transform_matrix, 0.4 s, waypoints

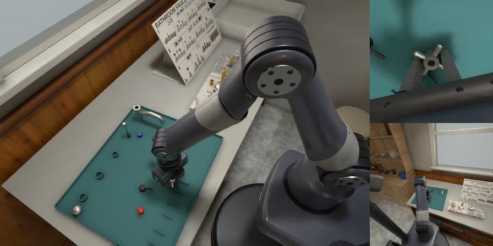R 449 173 25, 0 0 -100, -20 -98 0, 32. Base. Camera 250 404 749, 31 -50 -81, -86 -51 -2
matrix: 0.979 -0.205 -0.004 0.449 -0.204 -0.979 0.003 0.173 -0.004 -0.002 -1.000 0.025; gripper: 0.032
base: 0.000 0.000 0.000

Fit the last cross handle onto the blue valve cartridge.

matrix: 0.978 -0.209 -0.004 0.446 -0.209 -0.978 0.003 0.165 -0.005 -0.002 -1.000 0.041; gripper: 0.000
